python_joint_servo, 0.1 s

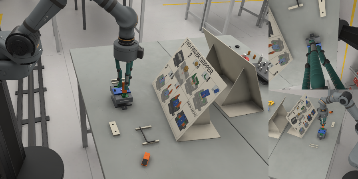R joints 41 -45 33 95 -17 60 31, 572 -80 128, 1 0 -100, -68 -73 0, 24. Torso joints 792. Base. Camera 571 -1046 777, 4 82 -57, 100 -1 6
arm.servo_j([0.721, -0.785, 0.584, 1.653, -0.288, 1.049, 0.534])
arm.gripper.move(0.024)
torso.move(0.792)
base.move(0.000, 0.000, 0.000)

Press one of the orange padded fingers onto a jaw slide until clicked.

arm.servo_j([0.723, -0.805, 0.576, 1.680, -0.291, 1.015, 0.562])
arm.gripper.move(0.018)
